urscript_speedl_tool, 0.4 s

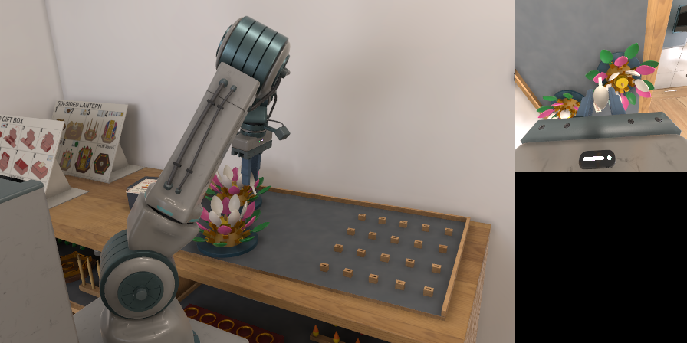R -40 395 1072, -12 99 9, -56 1 -83, 27. Base. Camera 568, -2 33 94, 100 5 0

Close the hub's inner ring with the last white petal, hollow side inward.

speedl(in_tool([-0.163, 0.169, 0.103, -0.14, 0.15, -1.18]), a=5)
rq_move(201)
set_base([0.000, 0.000, 0.000])
